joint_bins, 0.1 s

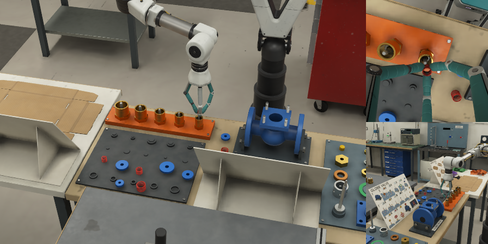R joints 81 68 -100 141 72 -81 0, 387 -237 95, 1 0 -100, 27 96 1, 10, tips 0 -12 198, 10 6 198, -10 6 199. Torso joints 387. Base. Camera 2001 115 1445, -74 -19 -65, -24 97 -2

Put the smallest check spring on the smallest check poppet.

128 128 128 128 128 128 128 22 128 128 128 128 128 128 128 128 128 128 128 128 128
